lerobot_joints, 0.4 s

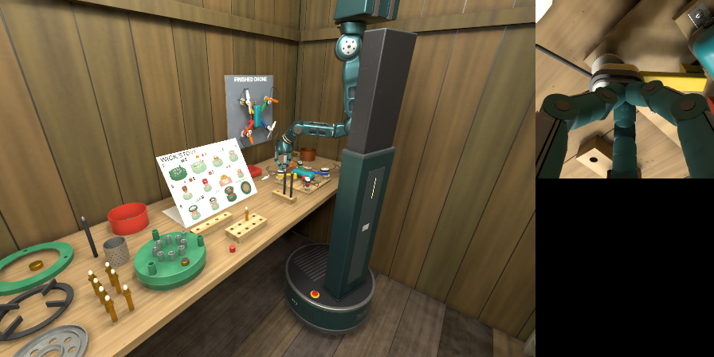R joints -47 -18 111 -11 -54 -163, 269 178 872, 1 1 -100, -84 -55 -1, 0, tips 0 -7 153, 7 4 153, -6 3 153. Torso joints 822. Base. Camera -723 941 1352, 76 -51 -40, -55 -83 1
{"j1.pos": -46.6, "j2.pos": -18.2, "j3.pos": 111.3, "j4.pos": -10.5, "j5.pos": -53.7, "j6.pos": -163.3, "grip.pos": 0, "thumb_x.pos": 0.0, "thumb_y.pos": -7.1, "thumb_z.pos": 153.1, "index_x.pos": 7.4, "index_y.pos": 4.2, "index_z.pos": 152.8, "middle_x.pos": -5.8, "middle_y.pos": 3.4, "middle_z.pos": 153.0, "t1.pos": 822.2, "forward.pos": 0.0, "left.pos": 0.0, "turn_left.pos": 0.0}

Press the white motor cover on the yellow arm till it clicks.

{"j1.pos": -46.4, "j2.pos": -17.4, "j3.pos": 107.5, "j4.pos": -10.8, "j5.pos": -51.5, "j6.pos": -162.9, "grip.pos": 0, "thumb_x.pos": 0.0, "thumb_y.pos": 3.8, "thumb_z.pos": 147.2, "index_x.pos": -4.6, "index_y.pos": -2.7, "index_z.pos": 144.9, "middle_x.pos": 8.2, "middle_y.pos": -4.6, "middle_z.pos": 145.1, "t1.pos": 820.5, "forward.pos": 0.1, "left.pos": 0.0, "turn_left.pos": 0.0}
